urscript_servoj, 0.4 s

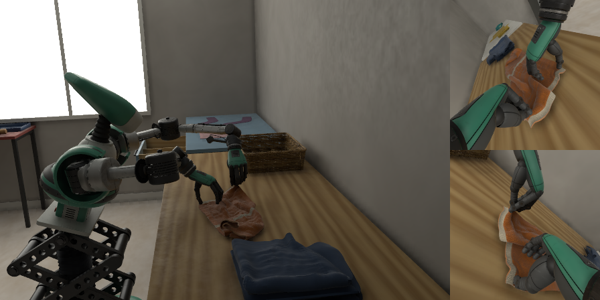R joints 120 28 -100 121 55 -87 100, 514 -8 804, 7 -1 -100, 99 -9 7, 51, tips 15 14 125, 21 79 126, 4 80 126, -13 80 122, -28 82 109. L joints 117 35 -96 72 128 -69 -59, 623 85 840, 0 0 -100, 0 100 0, 0, tips 12 -49 123, 22 -48 125, 3 -53 127, -13 -47 122, -28 -49 109. Torso joints 101. Base. Camera 475 -1582 1393, 7 97 -24, 100 -8 -4
servoj([2.0935, 0.4964, -1.7521, 2.1038, 0.9539, -1.5255, 1.7517]) # right
rq_move(121) # right
set_thumb([0.015, 0.014, 0.125]) # right
set_index([0.021, 0.079, 0.126]) # right
set_middle([0.004, 0.080, 0.126]) # right
set_ring([-0.013, 0.080, 0.122]) # right
set_little([-0.028, 0.082, 0.109]) # right
servoj([2.0489, 0.6072, -1.6819, 1.2606, 2.2300, -1.2052, -1.0226]) # left
rq_move(255) # left
set_thumb([0.012, -0.049, 0.123]) # left
set_index([0.022, -0.048, 0.125]) # left
set_middle([0.003, -0.053, 0.127]) # left
set_ring([-0.013, -0.047, 0.122]) # left
set_little([-0.028, -0.049, 0.109]) # left
set_torso([0.101])
set_base([0.000, 0.000, 0.0000])

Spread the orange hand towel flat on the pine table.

servoj([2.0874, 0.4971, -1.7573, 2.1043, 0.9442, -1.5227, 1.7553]) # right
rq_move(120) # right
set_middle([0.003, 0.080, 0.126]) # right
set_ring([-0.013, 0.081, 0.122]) # right
set_thumb([0.019, -0.077, 0.107]) # left
set_index([0.019, -0.031, 0.116]) # left
set_middle([0.005, -0.041, 0.120]) # left
set_base([0.000, 0.000, -0.0002])
